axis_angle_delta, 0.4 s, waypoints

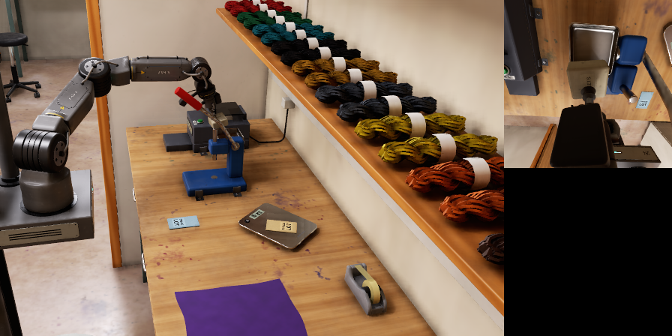R 627 296 238, 28 3 -96, 29 -95 6, 0. Base. Camera 249 -1401 988, 26 84 -48, 96 -27 5

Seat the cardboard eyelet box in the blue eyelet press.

position: 3.7 -0.8 -2.9; rotation: -0.14 0.91 -0.39 12.2
base: 0.0 0.0 0.0
